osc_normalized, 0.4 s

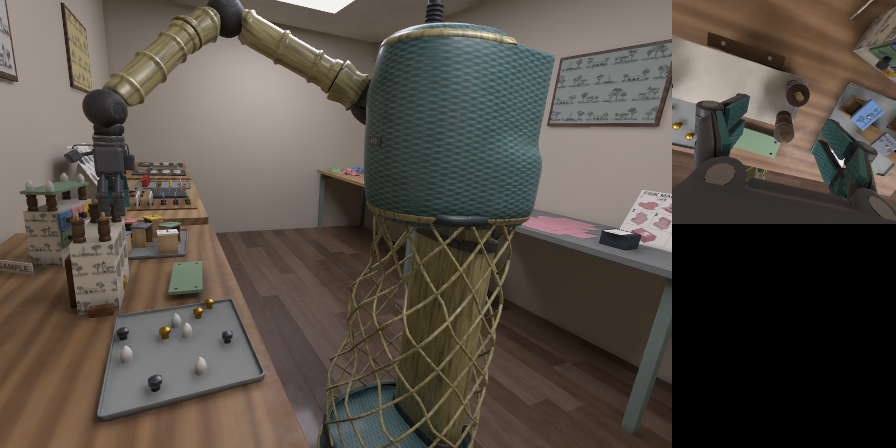R 816 -184 189, 0 0 -100, -4 -100 0, 92. Base. Camera 719 800 394, -45 -86 -25, -89 45 6

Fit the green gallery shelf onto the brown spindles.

[-0.076, -0.023, 0.315, 0.000, 0.010, 0.078, -0.63, 0.000, 0.000, 0.000]
